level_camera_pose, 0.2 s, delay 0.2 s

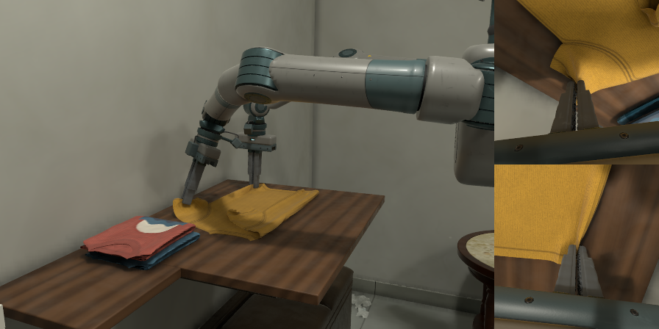R 19 380 1496, -4 100 2, -90 -4 43, 4. L -173 363 1260, -35 93 -10, 43 6 -90, 4. Base. Camera 403, 0 21 98, 100 1 0
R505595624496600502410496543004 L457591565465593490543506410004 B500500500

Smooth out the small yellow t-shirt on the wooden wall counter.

R507591623488599506411486543003 L462581562466594495556516419003
